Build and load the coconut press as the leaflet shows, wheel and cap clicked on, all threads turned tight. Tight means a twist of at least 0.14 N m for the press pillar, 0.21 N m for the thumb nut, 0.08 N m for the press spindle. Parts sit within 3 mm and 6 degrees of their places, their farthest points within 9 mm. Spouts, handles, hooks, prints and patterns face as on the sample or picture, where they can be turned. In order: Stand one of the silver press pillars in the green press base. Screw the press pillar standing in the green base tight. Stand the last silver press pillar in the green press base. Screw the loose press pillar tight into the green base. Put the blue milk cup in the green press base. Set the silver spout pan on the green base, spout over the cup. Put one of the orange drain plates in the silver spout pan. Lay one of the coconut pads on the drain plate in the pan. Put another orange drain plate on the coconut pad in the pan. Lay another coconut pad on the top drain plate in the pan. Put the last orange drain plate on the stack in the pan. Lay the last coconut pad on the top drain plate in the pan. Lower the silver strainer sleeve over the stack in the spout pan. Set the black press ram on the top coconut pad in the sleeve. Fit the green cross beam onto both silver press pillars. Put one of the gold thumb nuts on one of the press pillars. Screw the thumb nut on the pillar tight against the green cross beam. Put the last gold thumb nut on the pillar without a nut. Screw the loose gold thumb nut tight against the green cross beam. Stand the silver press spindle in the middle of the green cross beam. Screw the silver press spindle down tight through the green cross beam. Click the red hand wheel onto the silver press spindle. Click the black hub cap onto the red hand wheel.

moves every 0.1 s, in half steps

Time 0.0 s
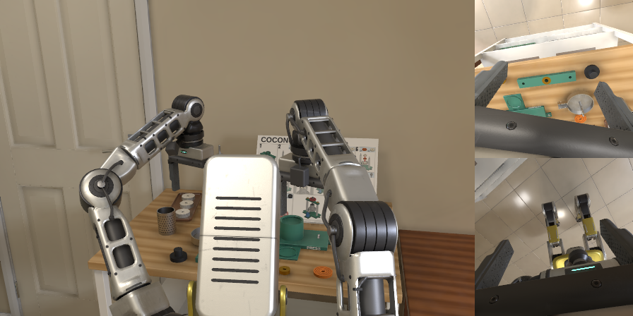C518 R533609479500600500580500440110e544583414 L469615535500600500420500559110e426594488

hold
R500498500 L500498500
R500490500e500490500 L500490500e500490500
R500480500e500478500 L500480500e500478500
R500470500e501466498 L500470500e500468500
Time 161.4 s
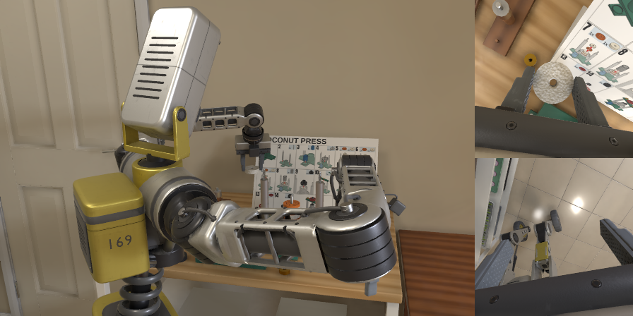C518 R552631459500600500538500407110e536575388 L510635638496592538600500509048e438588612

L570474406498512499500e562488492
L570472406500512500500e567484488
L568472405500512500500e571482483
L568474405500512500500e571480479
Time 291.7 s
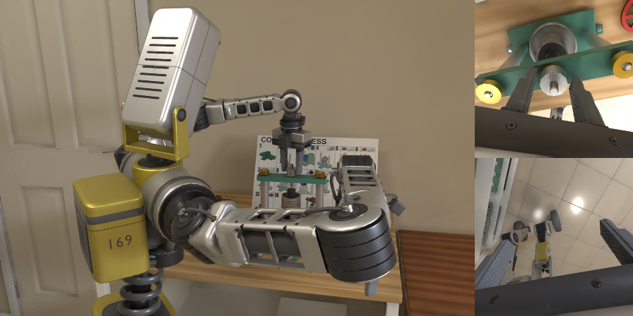C518 R552631459500600500538500407110e536575388 L537626600501600500583499444042e466580604

L500502500500390500500e498492499
L500502500498390499500
L500500500498390499500
L500500500500390500500
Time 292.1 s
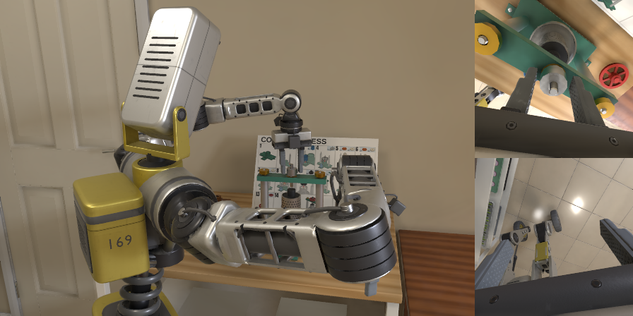C518 R552631459500600500538500407110e536575388 L537626600501600500597499523042e465580604

L500500500500390500500e501490498
L500500500500390500500
L498498499500390500500
L497500501500390500500
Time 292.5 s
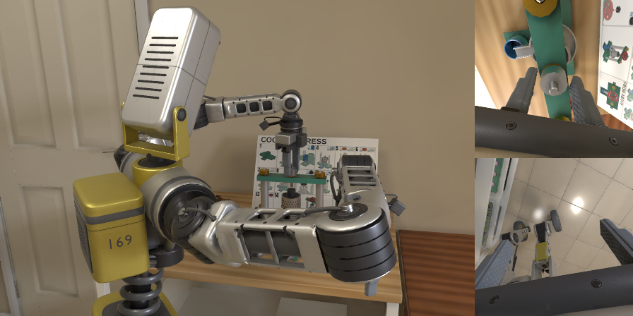C518 R552631459500600500538500407110e536575388 L537626600501600501548499587042e465578604

L500500500500390500500e499492497
L500500500498390499500
L500498500498390499500
L500500500500388500500e503492497
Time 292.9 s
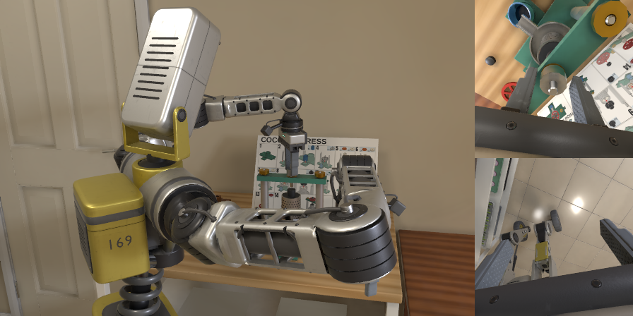C518 R552631459500600500538500407110e536575388 L537626600500600501468499595042e465578604

L500502500500388500500
L500500500500390500500
L500500500498390499500e501492498
L500500500498390499500
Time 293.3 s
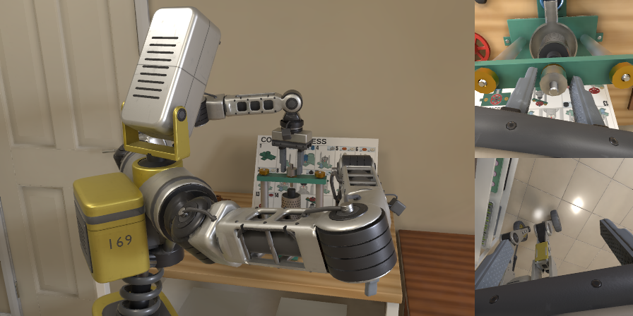C518 R552631459500600500538500407110e536575388 L537626600499600500408499540042e466576603

L500498500500398500479
L500500500500434500500
L500500500500482500500
L500500500500542500500e498496499
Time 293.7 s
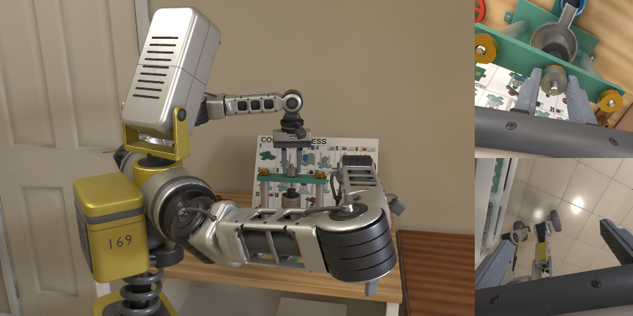C518 R552631459500600500538500407110e536575388 L537626600499600500400499507031e466575603

L500500500500588500500
L500500500500608500500
L499500502500612500500
L499500502500612500500e497502501
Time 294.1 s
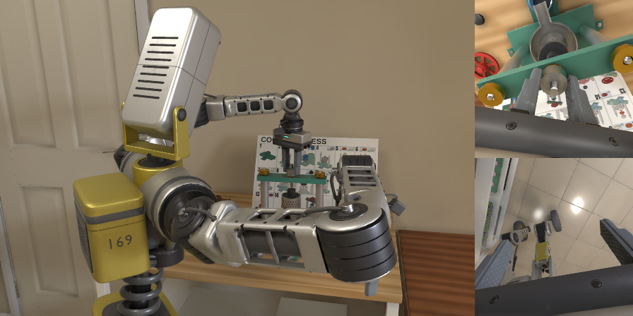C518 R552631459500600500538500407110e536575388 L537626600500600501436499577031e466577604

L500500500500610500500
L500500500500610500500
L500500500500612500500
L500500500500612500500e497500501
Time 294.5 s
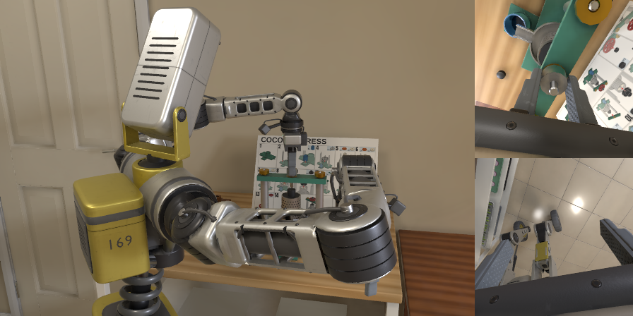C518 R552631459500600500538500407110e536575388 L537626600500600500514499599031e465578604

L499500502500610500500
L500498500500610500500
L500498500500612500500
L500498500500612500500e500500500
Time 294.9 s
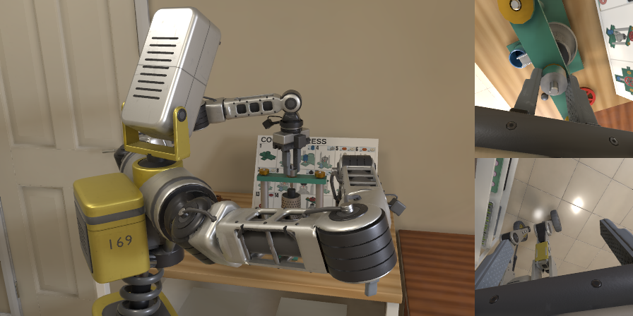C518 R552631459500600500538500407110e536575388 L537626600500600500583500556031e465579604

L500498500501610498500
L500498500501610498500
L500498500500612500500
L500498500500612500500e503500499
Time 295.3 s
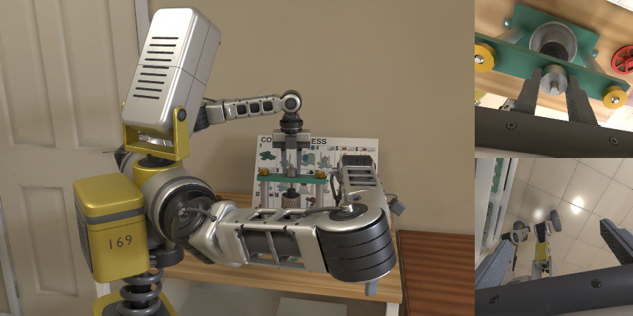C518 R552631459500600500538500407110e536575388 L537626600500600499597500476031e465580604

L500498500501610498500
L500498500501610498500
L500498500500612500500
L500496500500612500500e498498499
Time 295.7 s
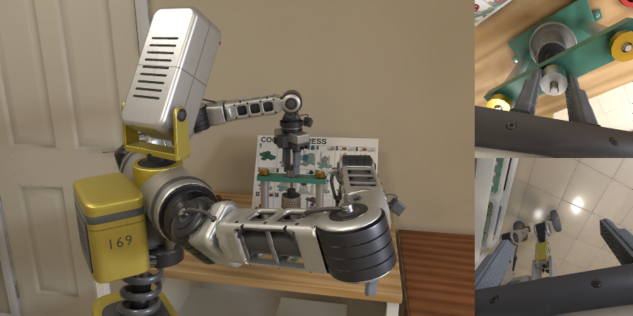C518 R552631459500600500538500407110e536575388 L537626600500600499547499412031e466582604

L500496500501604498500
L500496500501564498500
L500496500500522500500
hold
